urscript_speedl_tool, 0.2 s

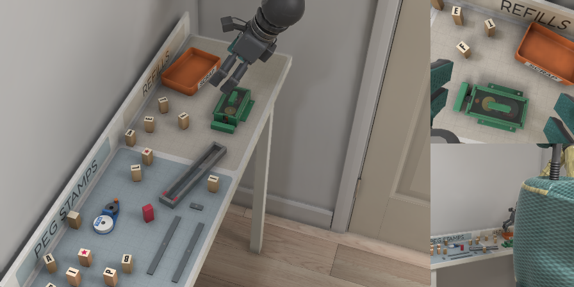R 28 942 1158, -47 87 17, 34 1 94, 112. Camera 1068, 0 71 70, 100 0 0

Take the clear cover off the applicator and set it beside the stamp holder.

speedl(in_tool([-0.005, 0.008, 0.005, 0.02, -0.03, 0.04]), a=5)
rq_move(0)
